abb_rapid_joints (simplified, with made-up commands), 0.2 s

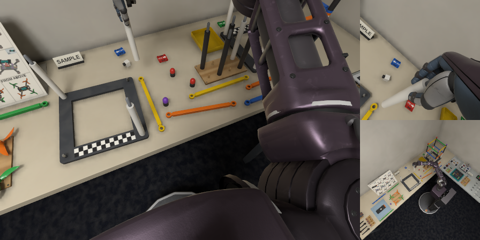R joints 105 25 -103 75 76 -64 54, 645 -78 1021, 0 0 -100, 100 3 0, 12, tips 13 27 104, 20 50 105, 5 52 105, -8 36 47, -18 35 43. Torso joints 624. Base. Head -23 60. Camera 113 -28 1327, 45 -19 -87, -39 -92 0
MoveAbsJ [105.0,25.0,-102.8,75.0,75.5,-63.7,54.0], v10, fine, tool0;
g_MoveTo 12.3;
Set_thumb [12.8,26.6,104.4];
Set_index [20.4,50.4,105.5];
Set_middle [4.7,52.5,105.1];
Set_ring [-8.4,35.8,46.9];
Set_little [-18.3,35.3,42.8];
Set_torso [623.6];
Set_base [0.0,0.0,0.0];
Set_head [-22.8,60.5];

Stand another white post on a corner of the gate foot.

MoveAbsJ [102.6,18.0,-105.1,70.8,73.5,-62.0,59.7], v300, fine, tool0;
g_MoveTo 0.0;
Set_thumb [14.7,40.9,99.5];
Set_index [18.7,42.5,102.7];
Set_middle [4.7,46.2,102.3];
Set_ring [-8.8,35.2,47.4];
Set_little [-17.9,35.0,42.8];
Set_base [0.1,0.1,0.0];
